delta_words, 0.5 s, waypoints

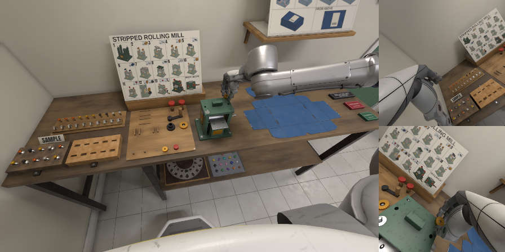R 168 424 508, 0 100 -1, -26 1 97, 16, tips 16 35 133, 26 68 135, 6 66 134, -11 46 60. L -569 153 219, 0 100 0, 16 0 -99, 104, tips 9 10 133, 25 -112 135, 6 -113 135, -11 -113 131. Base. Head -9 51. Camera 599, 0 78 62, 100 0 0

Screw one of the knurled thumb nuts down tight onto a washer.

R left 3 away 1 tipaway 1 cw 26 tipright 1 close 13t500501500i500501500m500501500r500500500 L left 2 down 1 tipaway 0 B500500499
